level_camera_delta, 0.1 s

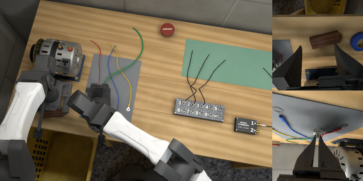R -118 1009 258, 0 70 72, -100 -2 1, 7. L -279 972 198, -6 100 4, -100 -6 7, 73. Camera 1033, 1 96 28, 100 -1 0

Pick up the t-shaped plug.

R500500500499496498493 L502492494497499499467
